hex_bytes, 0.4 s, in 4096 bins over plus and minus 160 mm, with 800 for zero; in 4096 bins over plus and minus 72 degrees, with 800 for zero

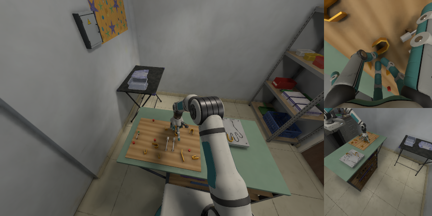R 119 832 603, 0 100 -1, -98 0 19, 13, tips 0 -14 147, 113 -37 129, 9 12 147, -9 12 147, -113 -36 129. Base. Head 11 44. Camera 1713, 0 70 72, 100 0 0

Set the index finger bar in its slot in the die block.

8017F79028007F5800F2A80082D8008008008007D87D98008237D27FF800800800800800800800800
